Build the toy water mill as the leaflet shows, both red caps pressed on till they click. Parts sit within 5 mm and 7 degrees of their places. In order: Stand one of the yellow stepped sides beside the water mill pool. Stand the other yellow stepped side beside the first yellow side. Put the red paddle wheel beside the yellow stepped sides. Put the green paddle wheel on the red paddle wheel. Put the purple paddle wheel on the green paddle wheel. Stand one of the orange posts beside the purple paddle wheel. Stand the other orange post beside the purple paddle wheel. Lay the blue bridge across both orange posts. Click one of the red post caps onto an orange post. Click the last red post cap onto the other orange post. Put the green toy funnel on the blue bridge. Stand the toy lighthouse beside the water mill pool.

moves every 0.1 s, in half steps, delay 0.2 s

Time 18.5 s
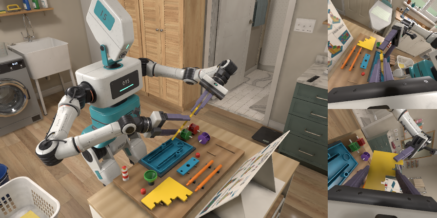C531 R518655473585532542545413477095e391647421 L529645481436561453423450541008e535637570

hold
hold
hold
R496500499
R492496497
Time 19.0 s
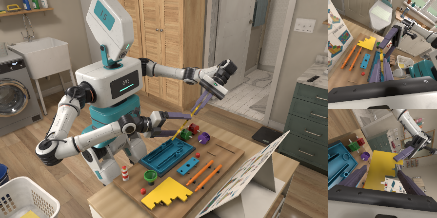C531 R518655473585532542544413477113e391647421 L529645481436561453423450540008e535637570

R482492491 L498502499
R468488482 L494506500497502497500
R459484471502500505500 L484518497493506491500
R460480458507502511500 L472532494486510485500
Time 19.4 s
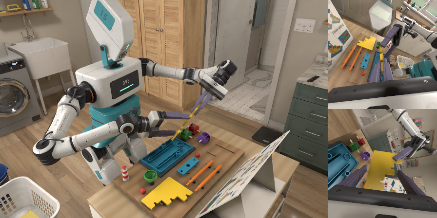C531 R514654470585532542544413477113e386646421 L528646481437561453423452541008e535638570

R466484446510506519504 L464546494484512479500
R473492437515508524500 L458552492481516476500
R477502432517508529500 L457554491479518476500
R479514429518510532500e501484498 L455554488477518475500
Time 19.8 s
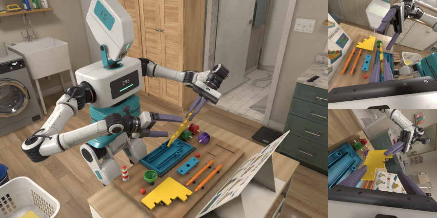C531 R506650459582540541554422468113e379642422 L521655480442565451421470553008e535646575

R479524429518510532500e501488498 L457554489479516476500
R479538429518510532500e507494498 L463552491482514479500
R479550429518510532500e511498498 L471544492486510485500
R478556431518510532500 L483534494493506491500
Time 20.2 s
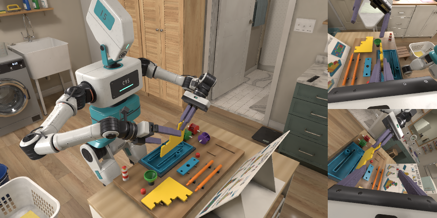C531 R501655443573553543568443454117e380639421 L511667477448567447425494565008e534655579

R478562431518510532500 L492524497498504495500
R479570429518512532500 L497512501
R479576429516512531500 L499506502
R478578431516510531500
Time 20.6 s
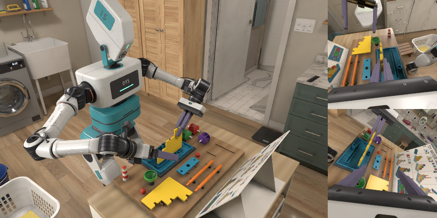C531 R497669428563563546575468442117e384641421 L509672476450568446427500568008e533659580

R479574435516510531500
R481568440513510528500
R486552455510506520500
R492532474506504513500
